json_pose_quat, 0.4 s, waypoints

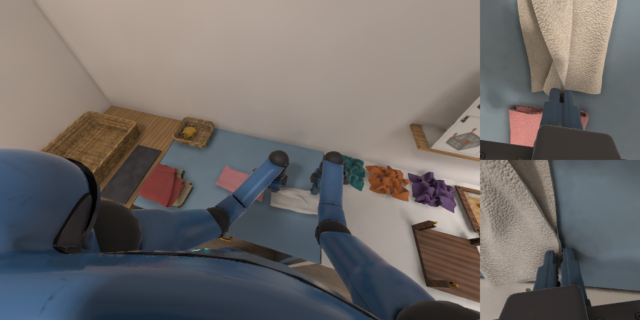R 540 -248 797, -20 0 -98, 97 10 -20, 9. L 475 -49 844, -6 -10 -99, -100 7 5, 3. Base. Camera 99 19 1610, 54 15 -83, 27 -96 0
{"right": {"position": [0.540, -0.248, 0.797], "rotation": [0.073, -0.666, -0.739, 0.068], "gripper": 0.009}, "left": {"position": [0.475, -0.049, 0.844], "rotation": [0.058, 0.682, -0.729, 0.017], "gripper": 0.003}, "base": [0.000, 0.000, 0.000]}

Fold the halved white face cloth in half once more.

{"right": {"position": [0.536, -0.249, 0.797], "rotation": [0.103, -0.663, -0.735, 0.099], "gripper": 0.001}, "left": {"position": [0.475, -0.049, 0.845], "rotation": [0.054, 0.683, -0.729, 0.015], "gripper": 0.005}}
